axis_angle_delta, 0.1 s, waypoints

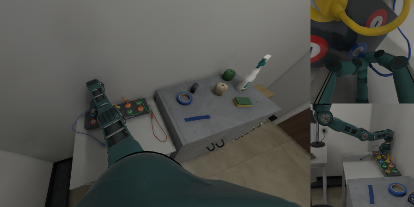R 610 303 72, -3 65 -76, -8 75 65, 4, tips 0 3 146, 12 7 151, -12 7 151. Base. Camera 103 -17 712, 59 -14 -79, -23 -97 0

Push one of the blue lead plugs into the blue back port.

position: 0.0 0.0 -0.5; rotation: 0.29 0.47 0.84 0.5; gripper: 0.0; thumb: 0.0 0.4 -0.3; index: -1.8 -1.1 -1.2; middle: 1.9 -1.2 -1.2
base: -0.1 0.0 0.0
